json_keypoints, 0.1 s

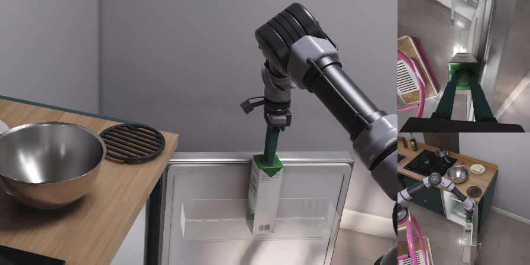R 60 -749 883, 1 2 -100, -39 -92 -2, 26. Camera 1046 420 1821, -47 -73 -50, -86 50 8
{"arm": {"points": [58.9, -751.3, 1002.7, 68.7, -728.3, 883.1, 50.9, -770.5, 882.3]}}

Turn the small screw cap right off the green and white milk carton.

{"arm": {"points": [59.9, -748.2, 1003.3, 60.0, -738.1, 883.3, 61.6, -758.2, 883.3]}}
